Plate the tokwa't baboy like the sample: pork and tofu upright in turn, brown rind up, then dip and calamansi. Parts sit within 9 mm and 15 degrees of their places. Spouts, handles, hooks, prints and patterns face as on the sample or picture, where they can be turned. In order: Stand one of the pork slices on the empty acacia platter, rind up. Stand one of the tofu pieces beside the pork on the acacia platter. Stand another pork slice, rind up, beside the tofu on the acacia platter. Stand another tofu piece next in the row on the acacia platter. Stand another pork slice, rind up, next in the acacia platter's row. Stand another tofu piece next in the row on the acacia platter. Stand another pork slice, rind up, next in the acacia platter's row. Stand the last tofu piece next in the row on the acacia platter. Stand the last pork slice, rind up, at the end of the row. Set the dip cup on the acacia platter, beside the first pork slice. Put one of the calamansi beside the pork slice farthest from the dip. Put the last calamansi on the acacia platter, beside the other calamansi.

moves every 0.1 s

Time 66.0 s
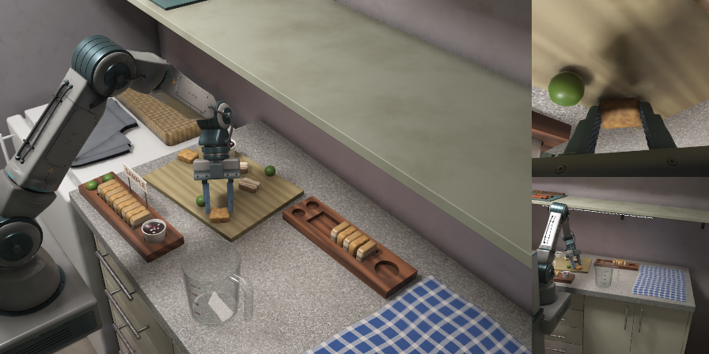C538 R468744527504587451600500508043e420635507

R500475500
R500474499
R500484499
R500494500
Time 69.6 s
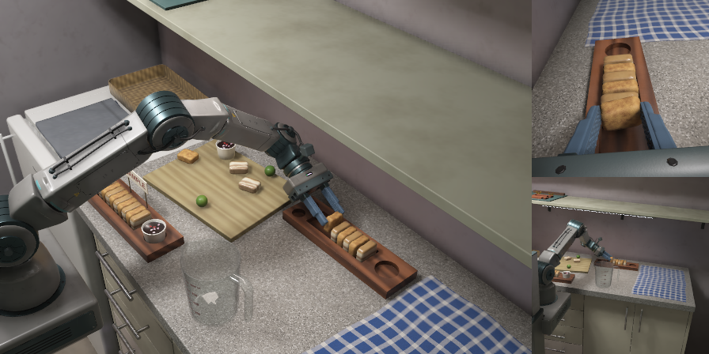C538 R537738514555550433423500436043e447663503

hold
R500500500
hold
hold
R501502499500503500500
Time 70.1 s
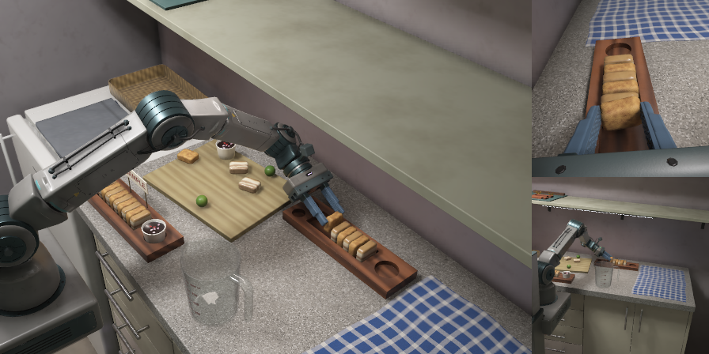C538 R537738514555550434423500436043e447663503

R502505498500506500500
R503509498500505500500
R502510497
R501509497
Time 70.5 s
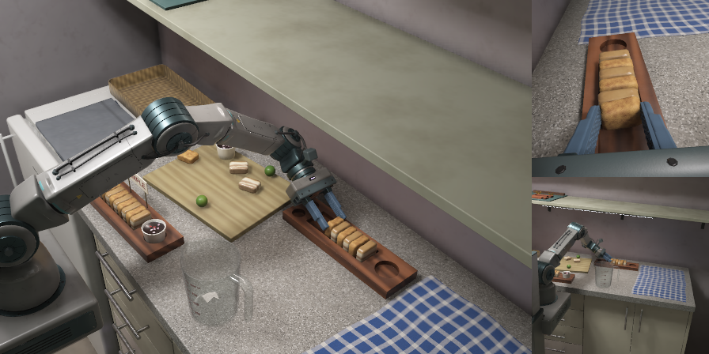C538 R537742512551550430420500441043e449668504

R501506498
R501503500
Re503503497
R500501500
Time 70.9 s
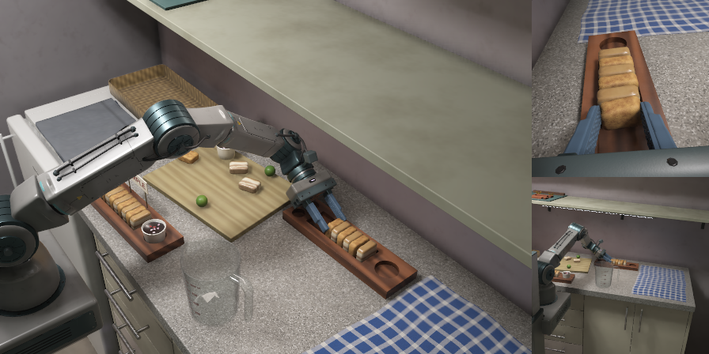C538 R538743512551550430420500441043e449669504

hold
hold
R500501500500500500521
hold
